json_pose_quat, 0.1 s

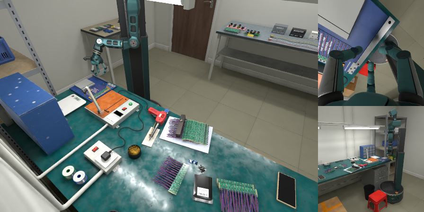R 72 -319 829, 0 -3 -100, -74 67 -2, 48, tips 0 -33 153, 27 16 153, -28 16 153. Base. Camera 1396 -67 1560, -74 14 -66, 19 98 0
{"arm": {"position": [0.072, -0.319, 0.829], "rotation": [0.006, 0.403, -0.915, 0.015], "gripper": 0.048, "thumb": [0.000, -0.033, 0.153], "index": [0.027, 0.016, 0.153], "middle": [-0.028, 0.016, 0.153]}, "base": [0.000, 0.000, 0.000]}

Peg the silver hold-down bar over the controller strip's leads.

{"arm": {"position": [0.068, -0.317, 0.816], "rotation": [0.001, 0.370, -0.929, 0.002], "index": [0.028, 0.016, 0.153]}}
